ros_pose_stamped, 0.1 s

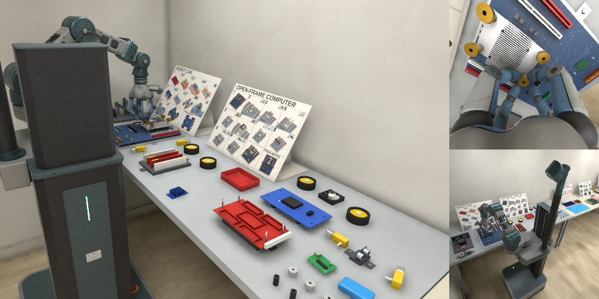R 302 -397 75, 0 0 -100, 14 99 0, 28, tips 0 -22 157, 25 0 157, 0 25 157, -24 0 157. Base. Camera -1141 186 558, 74 -55 -39, -58 -81 5
pose: {position: {x: 0.3018, y: -0.3972, z: 0.0749}, orientation: {x: 0.070, y: 0.998, z: 0.001, w: 0.002}}
gripper: {position: 0.0279}
thumb: {thumb_x: 0.0000, thumb_y: -0.0224, thumb_z: 0.1569}
index: {index_x: 0.0247, index_y: 0.0000, index_z: 0.1570}
middle: {middle_x: 0.0000, middle_y: 0.0245, middle_z: 0.1574}
ring: {ring_x: -0.0245, ring_y: 0.0000, ring_z: 0.1573}
base: {forward: 0.0000, left: 0.0000, turn_left: 0.000}

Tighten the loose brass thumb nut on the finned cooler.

pose: {position: {x: 0.3017, y: -0.3976, z: 0.0731}, orientation: {x: 0.072, y: 0.997, z: 0.000, w: 0.002}}
gripper: {position: 0.0312}
thumb: {thumb_x: 0.0000, thumb_y: -0.0262, thumb_z: 0.1578}
index: {index_x: 0.0248, index_y: 0.0000, index_z: 0.1570}
middle: {middle_x: 0.0000, middle_y: 0.0248, middle_z: 0.1574}
ring: {ring_x: -0.0246, ring_y: 0.0000, ring_z: 0.1573}
base: {forward: 0.0001, left: 0.0000, turn_left: 0.000}
